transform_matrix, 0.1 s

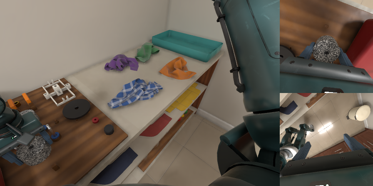R 164 -571 1193, 0 0 -100, 0 -100 0, 110. L 423 164 926, 0 0 -100, -38 92 0, 74. Base. Camera 104 -38 1330, 67 -34 -66, -46 -89 0
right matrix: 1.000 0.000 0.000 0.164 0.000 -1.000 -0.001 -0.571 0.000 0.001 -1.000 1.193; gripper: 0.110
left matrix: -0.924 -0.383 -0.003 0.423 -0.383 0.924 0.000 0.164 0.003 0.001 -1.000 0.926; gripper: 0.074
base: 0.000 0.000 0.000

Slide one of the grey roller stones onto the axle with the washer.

right matrix: 1.000 0.000 0.000 0.164 0.000 -1.000 0.000 -0.571 0.000 0.000 -1.000 1.192
left matrix: -0.789 -0.614 0.006 0.453 -0.614 0.789 0.000 0.151 -0.005 -0.004 -1.000 0.969; gripper: 0.064
